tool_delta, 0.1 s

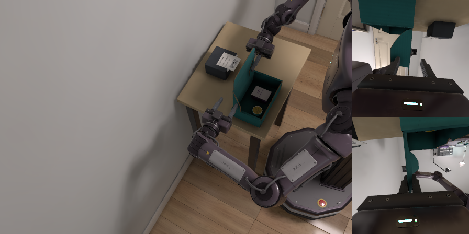R 125 1179 797, -50 17 -85, 86 0 -50, 9. L 19 1180 632, 51 18 84, -86 0 52, 56. Base. Camera 2184, -15 88 44, 99 16 0

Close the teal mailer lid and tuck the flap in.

R500499501501500500491 L495491526 B500500500
